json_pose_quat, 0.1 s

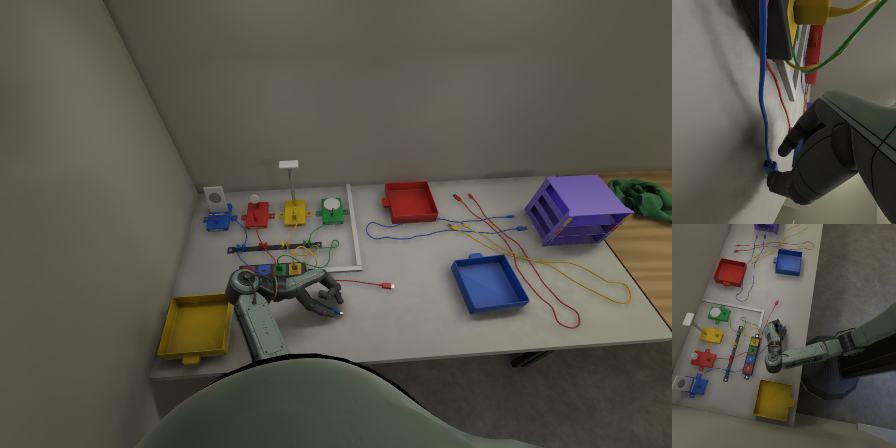R 454 -124 24, -59 -56 -58, 66 -75 5, 12, tips 20 35 148, 21 78 151, 8 52 90, -13 48 80. Base. Head -17 51. Camera 102 -22 848, 59 -18 -78, -29 -96 0
{"arm": {"position": [0.454, -0.124, 0.024], "rotation": [0.181, 0.837, 0.303, -0.419], "gripper": 0.012, "thumb": [0.020, 0.035, 0.148], "index": [0.021, 0.078, 0.151], "middle": [0.008, 0.052, 0.090], "ring": [-0.013, 0.048, 0.080]}, "base": [0.000, 0.000, 0.000], "head": [-0.298, 0.899]}

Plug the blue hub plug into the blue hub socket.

{"arm": {"position": [0.449, -0.120, 0.026], "rotation": [0.181, 0.836, 0.304, -0.419], "gripper": 0.011, "thumb": [0.020, 0.034, 0.149], "middle": [0.007, 0.052, 0.090]}, "head": [-0.295, 0.898]}
